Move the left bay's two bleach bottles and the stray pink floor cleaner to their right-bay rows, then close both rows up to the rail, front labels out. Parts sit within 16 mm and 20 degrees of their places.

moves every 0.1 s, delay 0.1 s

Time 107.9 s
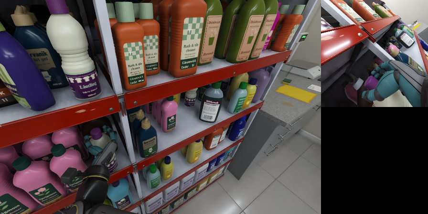C537 R449584324433489573573504568045t513510605i520568606m506568606e527557247 E523536

hold
Rt500503500i500497500m499496500
Rt500505500i500495500m499494500
hold
Rt500505500i500495500m500494500
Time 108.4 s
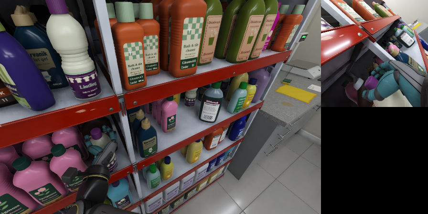C537 R449584324433489573573504568038t513513605i520565606m505564606e527557247 E523536

Rt500505500i500494500m500494500
Rt500505500i500494500m500494500
Rt500505500i500494500m500494500
Rt499501499i500494499m500499499
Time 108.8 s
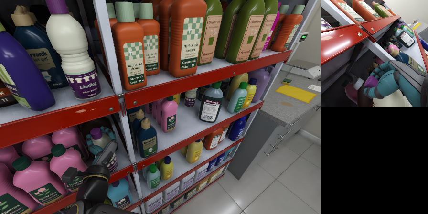C537 R449584324433489573573504568028t513518605i520558606m505558606e527557247 E523536

Rt500503500i500499500m500497499
Rt500510498i500497499m500495498
Rt501517496i499494498m500492497
Rt501520494i499491497m500490496
R501499500m500489496
R501496500i499491498
